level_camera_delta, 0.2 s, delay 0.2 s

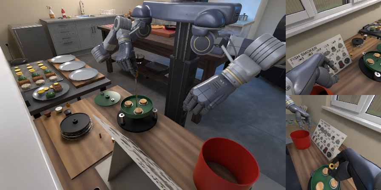R -37 299 631, 39 91 -13, -31 0 -95, 5, tips 17 33 125, 17 61 126, 7 45 62, -10 43 56, -22 42 51. L 155 301 379, -19 93 33, 86 0 50, 9, tips 15 -30 124, 15 -64 126, 6 -44 74, -10 -40 66, -21 -39 60. Base. Camera 582, 0 56 83, 100 0 0

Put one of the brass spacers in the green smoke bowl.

R500511500500500500495t502518494i502483494m500500500r500500500l500500500 L500500500t500500500i500500500m500501500r500500500l500500499 B500500500
